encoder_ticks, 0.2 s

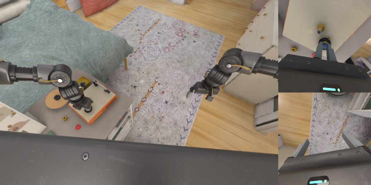R joints 78 44 -102 100 -70 -12 145, 482 -299 136, 1 -1 -100, 0 100 -1, 110. L joints 73 52 -111 116 -64 -25 -42, 376 360 78, 0 0 -100, -21 -98 0, 15. Torso joints 853. Base. Camera 117 37 754, 51 2 -86, 8 -100 2
2935,2550,887,3187,1247,1913,3695,110,2878,2634,789,3363,1323,1769,1574,15,853,0,0,2048

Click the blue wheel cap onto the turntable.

2934,2551,887,3188,1248,1912,3694,110,2880,2635,789,3367,1320,1769,1577,0,853,0,0,2048
